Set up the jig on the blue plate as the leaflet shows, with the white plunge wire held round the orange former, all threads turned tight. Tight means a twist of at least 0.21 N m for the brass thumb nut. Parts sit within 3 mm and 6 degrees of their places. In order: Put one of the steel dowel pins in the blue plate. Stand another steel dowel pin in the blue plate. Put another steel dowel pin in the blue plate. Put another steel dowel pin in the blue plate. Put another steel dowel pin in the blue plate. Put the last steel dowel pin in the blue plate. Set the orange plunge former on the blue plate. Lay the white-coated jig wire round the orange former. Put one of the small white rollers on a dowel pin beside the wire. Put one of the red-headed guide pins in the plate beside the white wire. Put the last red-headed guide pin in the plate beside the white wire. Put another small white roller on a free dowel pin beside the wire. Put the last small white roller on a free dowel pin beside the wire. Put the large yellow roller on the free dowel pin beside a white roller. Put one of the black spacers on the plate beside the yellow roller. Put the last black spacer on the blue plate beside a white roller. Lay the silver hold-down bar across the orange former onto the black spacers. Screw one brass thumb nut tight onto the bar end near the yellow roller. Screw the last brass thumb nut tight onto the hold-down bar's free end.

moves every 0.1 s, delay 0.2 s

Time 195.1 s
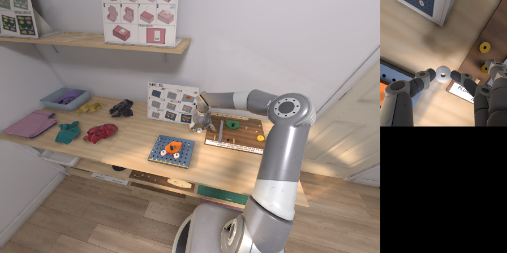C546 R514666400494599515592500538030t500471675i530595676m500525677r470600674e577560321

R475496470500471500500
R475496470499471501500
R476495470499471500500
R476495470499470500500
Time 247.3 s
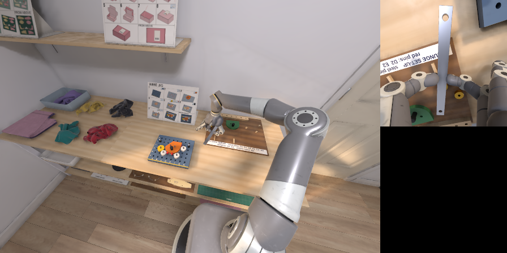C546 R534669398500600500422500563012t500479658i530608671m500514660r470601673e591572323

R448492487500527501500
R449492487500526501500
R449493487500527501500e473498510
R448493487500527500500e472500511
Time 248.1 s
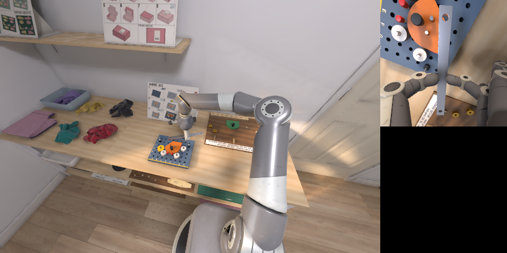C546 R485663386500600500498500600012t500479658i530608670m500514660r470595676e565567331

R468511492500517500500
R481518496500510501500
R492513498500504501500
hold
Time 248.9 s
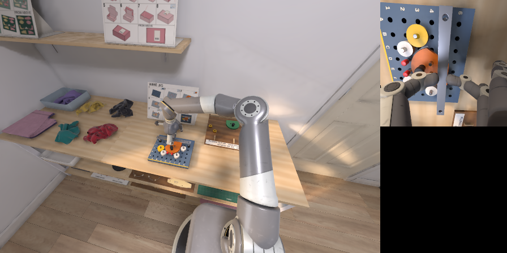C546 R473669383500600500521500598012t500479658i530608670m500514660r470595676e555571335

R501505500
R501504500500500500500
R500505500
R500506500
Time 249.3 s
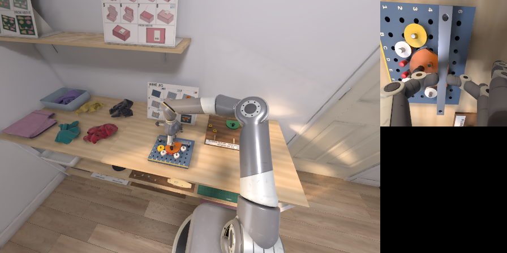C546 R473671383499600500521500598012t500479658i530608670m500514660r470595676e555572336

R500504500
hold
hold
hold
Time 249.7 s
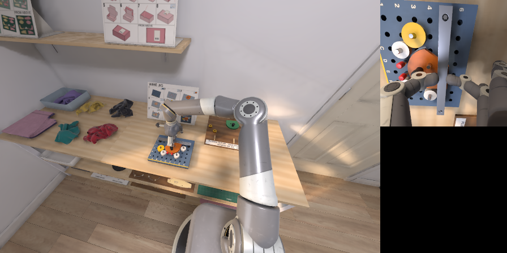C546 R473672383499600500521500598012t500479658i530608670m500514660r470595676e555573336

Rt500503499m500496498
Rt500499500m500499500
Rt500498500m500502500
Rt500497500m500503500
Rt500498500i500506496m500506500r500511494
Rt500500499i500511491r500517491
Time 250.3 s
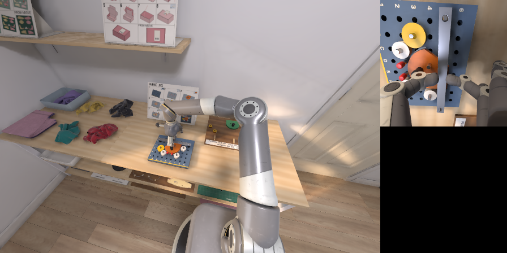C546 R473672383499600500521500598015t500477658i530608670m500516660r470595676e555573336

Ri500510492r500517490
Rt500501500i500506495m500501500r500515490
Ri500506495r500513490
Ri500513489r500510492
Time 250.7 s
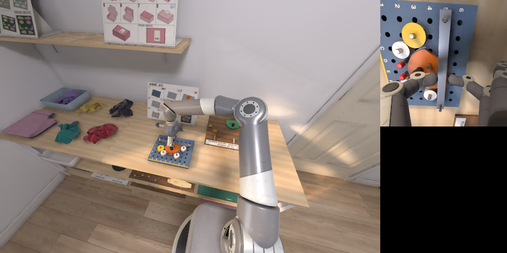C546 R473672383499600500521500598020t500477658i530613667m500520660r470611667e555573336

R500496500r500507495
R500488500
R500482500i500505496
R500480499i500503497
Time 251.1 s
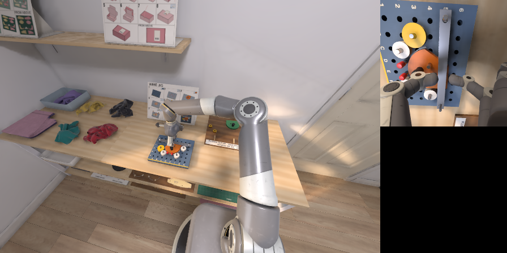C546 R473670383499600500521500598019t500478658i530622659m500520660r470625657e555571335

R501484500i500501499e501495497
hold
R500499500
hold
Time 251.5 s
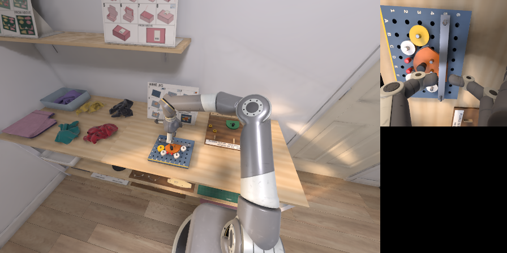C546 R473664383499600500521500598019t500478658i530625657m500520660r470625657e556569334

hold
Rt500498503m500503503
Rt500483514m500517513
Rt500459521m500543520
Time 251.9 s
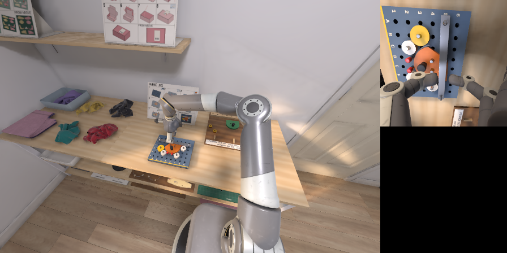C546 R473664383499600500521500598020t500477659i530625657m500521661r470625657e555569334

Rt500443516m500557515
Rt500450505m500550504
Rt500466497m500530497
Rt500482495m500512497
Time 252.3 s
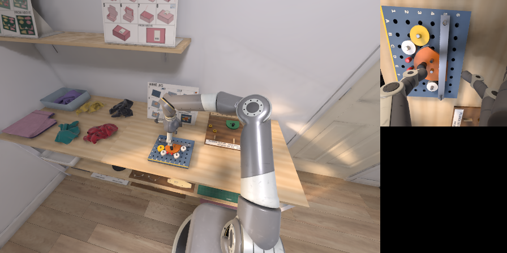C546 R473664383499600500521500598130t500425680i530625657m500578681r470625657e555569334

Rt500492497
hold
R505496502500498500500t500507500m500492500
R514489506500494500500t500511500m500488500
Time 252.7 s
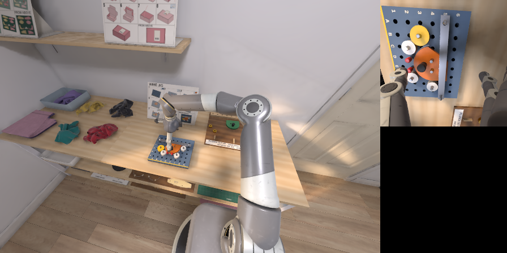C546 R473664383499600500521500598152t500409676i530625657m500590678r470625657e555569334

R522487509500491500500t500511500m500489500
R527492511501489500500t500509499m500490499
R530498512501488500500t500507499m500489499
R530500512500487500500t500506499m500489499e519502497
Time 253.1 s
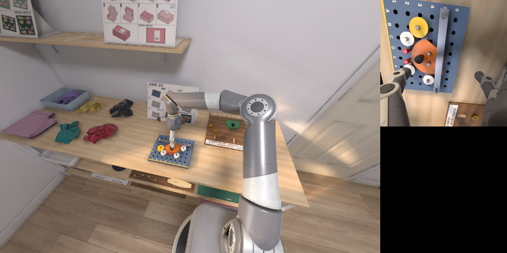C546 R480660386499600500511500599134t500420677i530624657m500577679r470625657e561566332

R530500512500487499500t500506500m500488500e518503498
R530500512500487499500t500507500m500487501
R530500512500487500500t500508500m500487501
R530500512500488500500t500509500m500488500
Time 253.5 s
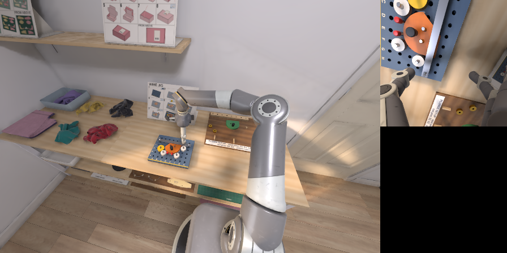C546 R494660391500600501491499600112t500427676i530624657m500563678r470625657e569567330

R530500512501488500500t500509500m500489500
R530500512501487500500t500509500m500488500
R530500512501487500500t500510500m500488500e515504496
R530500513500488500500t500510500m500488500e515505497
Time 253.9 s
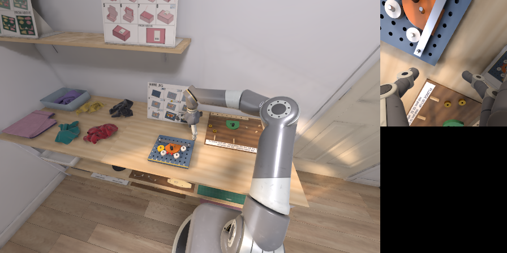C546 R507660397499600501471498596088t500436676i530624657m500548678r470625657e576567328

R530500513500488500500t500510500m500488500e513504497
R530500512501487500500t500509500m500494500e512503496
R530500511501487500500t500511500m500494500e512503496
R530500512500488500500t500512500m500497500e511504497
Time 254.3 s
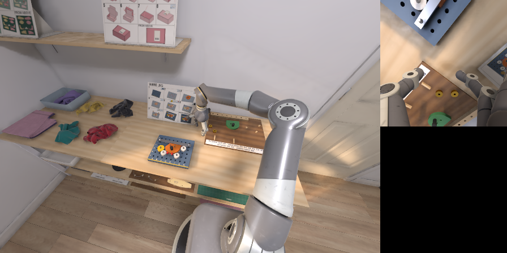C546 R520660402498600502453498588063t500447676i530624657m500533678r470625657e583569326

R530500512500488499500t500512500e511505498
R530500512501487500500t500512500
R530500512501487500500t500502499m500496499
R530502512500488500500t500503499i500497503m500492498r500497503
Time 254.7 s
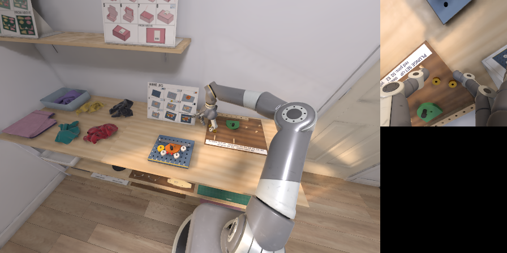C546 R535660408498600502434497575045t500462676i530624657m500530678r470625657e588571324

R527506512500489500500i500500499m500499500r500500499
R523511510501490500500t500506499i500499501m500497499r500499501
R515512506501493500500t500503500i500502498m500505501r500502498
R506509502t500501500i500501499m500501500r500501499
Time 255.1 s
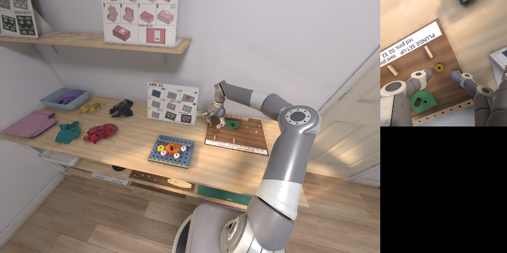C546 R546662413497600502423496564038t500464675i530623658m500525677r470623658e591575324

R501505501500500499500t500502501m500504501
R500503500i500503497r500503497
R500503500
R500504500t500501500
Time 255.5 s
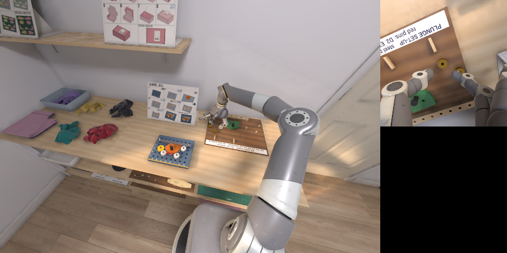C546 R549665414497600502421497561038t500467676i530621660m500528678r470621660e592576325

R500504500
R499504499
R500504499e503505501
R500504500
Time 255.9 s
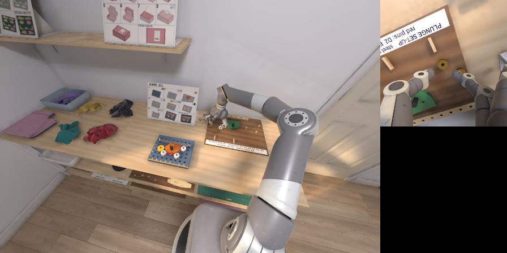C546 R549667414497600502421497561038t500468676i530622659m500529678r470622659e592577325

R500504500
R500504500
R500504500
R500504500
